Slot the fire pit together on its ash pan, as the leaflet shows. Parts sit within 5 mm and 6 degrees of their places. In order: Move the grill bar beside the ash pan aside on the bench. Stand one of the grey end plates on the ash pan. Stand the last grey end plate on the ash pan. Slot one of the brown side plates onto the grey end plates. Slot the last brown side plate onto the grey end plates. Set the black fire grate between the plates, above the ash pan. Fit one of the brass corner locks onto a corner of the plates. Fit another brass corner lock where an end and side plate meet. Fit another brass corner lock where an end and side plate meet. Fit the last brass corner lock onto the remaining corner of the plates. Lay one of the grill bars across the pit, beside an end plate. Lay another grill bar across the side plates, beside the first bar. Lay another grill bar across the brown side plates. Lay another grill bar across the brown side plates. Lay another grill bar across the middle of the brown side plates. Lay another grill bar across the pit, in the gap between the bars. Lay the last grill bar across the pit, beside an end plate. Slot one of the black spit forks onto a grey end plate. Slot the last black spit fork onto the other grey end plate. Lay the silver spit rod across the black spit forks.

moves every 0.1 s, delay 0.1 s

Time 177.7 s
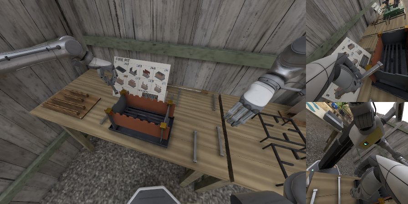C546 R584592313478598502424484437041t514522634i525580635m507579635r489581632e652526258 L445596378503600495411500455006t516463635i524440636m506440635r489441631e371543299

L514498480499519500500t501474490
L514498480499520500500t501474490r500503499
L514498480499520500500t501474490
L514499480499520500500t501474490
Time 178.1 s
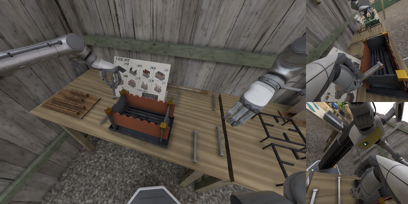C546 R584592313478598502424484437041t514522634i525580635m507579635r489581632e652526258 L451596370500600493402499483006t516463635i524440636m506440635r489441631e373545301

L514499481499520500500t501474490
L514498481499519500500t501474490e510503510
L514498480500519500500t501474490i498517492e510501510
L514499480500519500500t501474490e511504511
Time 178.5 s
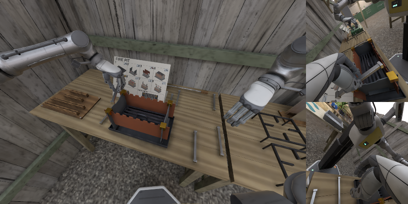C546 R584593313478598502424484437041t514522634i525580635m507579635r489581632e652526258 L457596362498600493401499511006t516463635i524440636m506440635r489441631e376546305

L513508482499518500500t501474490e513508513
L510517485499515500500t501474489i496516493m500504498r500505498e511512511
L506521490499509500500t501474490e507514508
L502520495500504500500t501474490e504512504
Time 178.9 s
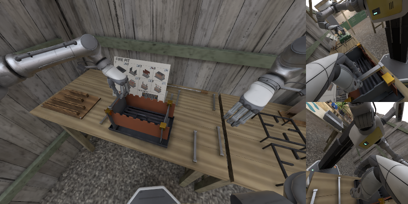C546 R584593313478598502424484437041t514522634i525580635m507579635r489581632e651526258 L462601355497600493406499535006t516463635i526441635m506440635r489441632e380549308

L499513498t501474490e502506503
Lt501474490
Lt501474490
Lt501474490
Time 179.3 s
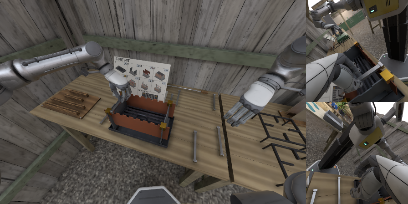C546 R584593313478598502424484437041t514522634i525580635m507579635r489581632e651526258 L462605355496600493407499537006t516463635i525441635m506440635r489441632e381552309

L500499499t501474490m500504499
L500503499498500500500t501474490
L500507500497500501500t501474490
L500510500t500474490
L500511499t500474490
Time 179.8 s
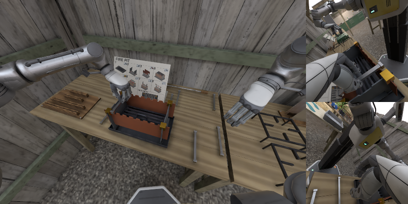C546 R584593313478598502424484437041t514522634i525580635m507579635r489581632e651526258 L463607355496600491407499537006t516463635i525441635m506440635r489441632e382553310

Lt500474490i496517493
L499502498t500474490
Lt500474490
Lt500474490r500503499
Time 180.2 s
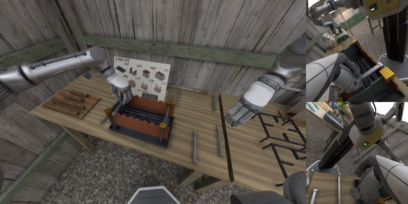C546 R584593313478598502424484437041t514522634i525580635m507579635r489581632e651526258 L463610355495599491407499537006t516463635i523441636m506440635r489442631e382555310

Lt500480493i499513494m500503498
Lt500493498i500505498m500501499r500501500
Lt500501500i500499500m500499500r500499500
hold
